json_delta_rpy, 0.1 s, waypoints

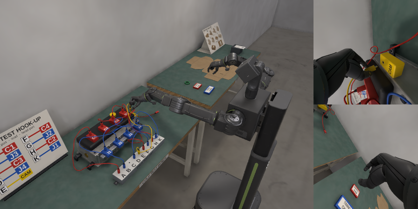R 449 -359 275, 30 -12 -95, 92 29 26, 15, tips 12 20 104, 13 59 105, 5 37 62, -8 34 55, -18 32 50. L 760 259 152, 19 77 -61, -97 22 -2, 3, tips 14 -28 105, 13 -50 106, 6 -38 52, -8 -36 47, -18 -35 43. Base. Camera -170 1246 1137, 47 -66 -58, -81 -58 1

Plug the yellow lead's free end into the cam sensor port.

{"right": {"position": {"x": -1.0, "y": 0.1, "z": 0.4}, "rotation": {"roll": -0.1, "pitch": 0.0, "yaw": 0.0}, "thumb": {"thumb_x": 0.1, "thumb_y": -0.1, "thumb_z": 0.0}, "index": {"index_x": -0.1, "index_y": 0.5, "index_z": 0.2}, "middle": {"middle_x": 0.0, "middle_y": 0.1, "middle_z": 0.2}, "ring": {"ring_x": 0.0, "ring_y": 0.0, "ring_z": -1.0}, "little": {"little_x": 0.2, "little_y": 0.0, "little_z": 0.1}}, "left": {"position": {"x": -0.8, "y": 1.0, "z": -6.9}, "rotation": {"roll": 0.0, "pitch": 0.0, "yaw": -0.1}, "grip": 0.00, "thumb": {"thumb_x": 0.2, "thumb_y": -11.8, "thumb_z": -3.5}, "index": {"index_x": 1.9, "index_y": 12.2, "index_z": -4.0}, "middle": {"middle_x": -0.1, "middle_y": -0.1, "middle_z": 0.9}, "ring": {"ring_x": -0.4, "ring_y": 0.6, "ring_z": 0.6}, "little": {"little_x": 0.5, "little_y": 0.4, "little_z": 0.0}}}
